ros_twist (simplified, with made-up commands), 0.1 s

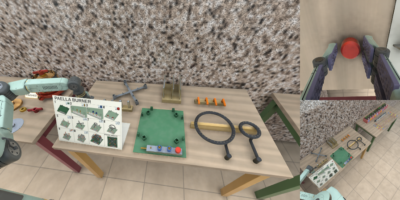R 673 -116 28, 0 0 -100, -100 2 0, 41. Base. Camera 98 -691 785, 68 12 -72, 15 -99 -3

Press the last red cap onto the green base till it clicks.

twist: {linear: {x: 0.000, y: 0.000, z: -0.007}, angular: {x: 0.00, y: 0.00, z: 0.00}}
gripper: {position: 0.005}
cmd_vel: {linear: {x: 0.000, y: 0.000}, angular: {z: 0.00}}
